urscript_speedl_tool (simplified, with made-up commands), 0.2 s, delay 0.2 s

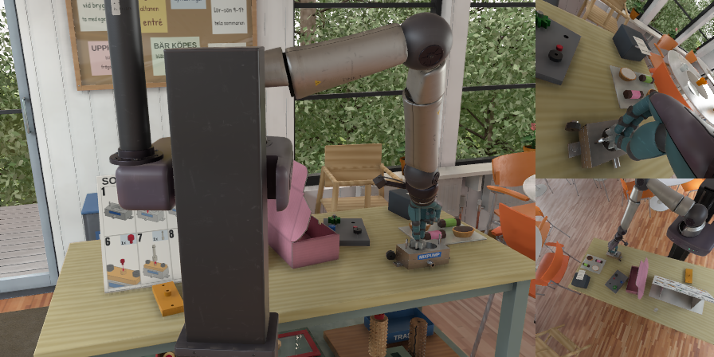R 389 508 1165, 4 100 2, 41 -3 91, 1, tips 15 38 124, 23 53 125, 5 55 125, -10 43 56, -22 41 51. Base. Camera 589, -1 28 96, 100 2 0

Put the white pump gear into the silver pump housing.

speedl(in_tool([0.001, -0.001, 0.018, 0.00, 0.00, 0.00]), a=5)
rq_move(255)
set_thumb([0.000, 0.000, 0.000])
set_index([0.000, 0.000, 0.000])
set_middle([0.000, 0.000, 0.000])
set_ring([0.000, 0.000, 0.000])
set_little([0.000, 0.000, 0.000])
set_base([0.000, 0.000, 0.00])
